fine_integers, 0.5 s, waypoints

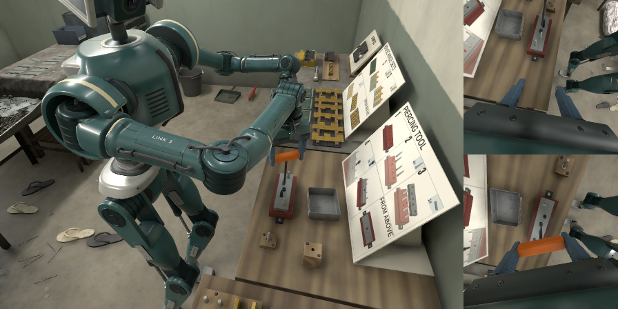R 451 36 992, 1 -1 -100, -88 -48 0, 79. L 419 259 970, 1 -57 -82, -100 -1 -1, 62. Base. Camera 498 -650 1548, -23 75 -62, 97 25 -6
45147,3600,99151,27026,-15981,111,7924,41944,25927,97003,18869,-18689,6022,6188,0,0,0

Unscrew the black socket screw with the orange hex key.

45018,3764,96603,27184,-15842,328,6476,41945,25930,97008,18867,-18689,6024,6189,-3,1,0
